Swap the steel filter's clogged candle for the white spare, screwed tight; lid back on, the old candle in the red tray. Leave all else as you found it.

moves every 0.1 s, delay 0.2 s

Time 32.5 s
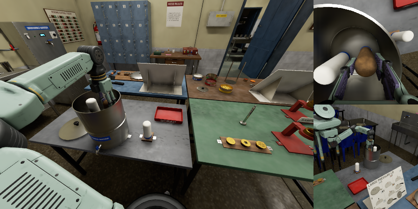C537 R436586361500600500595500469048e424542272

R500500500500446499500
R500500500500447499500e499502501
R500500500500447499500
R500500500500447499500e498503501
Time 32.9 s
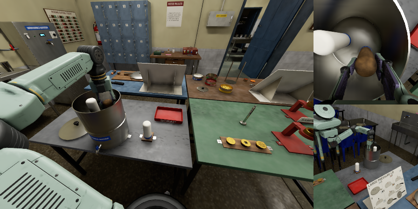C537 R436586361500600500590500544048e425542272

R500500500500446500500e498504501
R500500500500446500500
R500500500500446500500e500501500
R500500500500447500500
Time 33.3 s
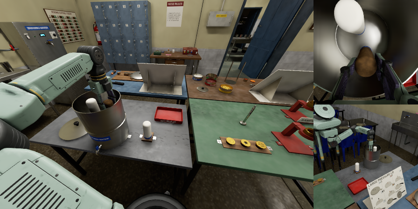C537 R436586361500600500535500594048e424543273

R500500500500450500500e502496498
R500500500500468500500
R500500500500487500500
hold
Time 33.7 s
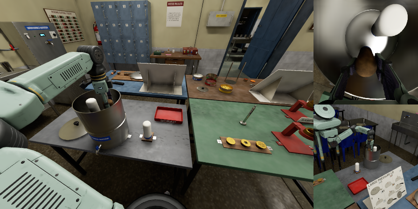C537 R436586361500600500461500592048e425541272

hold
R500500500500501500511
R500500500500503500500
R500500500500509500500
